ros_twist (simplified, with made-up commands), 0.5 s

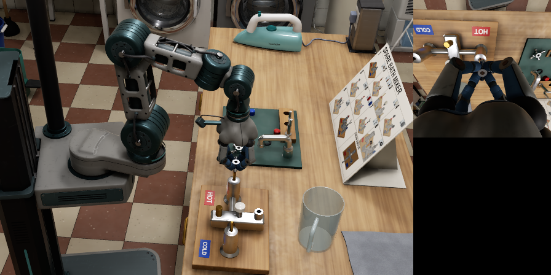R 454 -149 164, 3 0 -100, 82 57 2, 15, tips 0 -16 157, 17 0 157, 0 18 158, -17 0 157. Base. Camera 187 -1316 1221, 12 77 -63, 99 -13 3

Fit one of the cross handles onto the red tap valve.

twist: {linear: {x: -0.003, y: -0.009, z: -0.007}, angular: {x: 0.01, y: 0.04, z: -0.01}}
gripper: {position: 0.001}
thumb: {thumb_x: 0.000, thumb_y: 0.000, thumb_z: 0.000}
index: {index_x: 0.000, index_y: 0.000, index_z: 0.000}
middle: {middle_x: 0.000, middle_y: 0.000, middle_z: 0.000}
ring: {ring_x: 0.000, ring_y: 0.000, ring_z: 0.000}
cmd_vel: {linear: {x: 0.000, y: 0.000}, angular: {z: 0.000}}
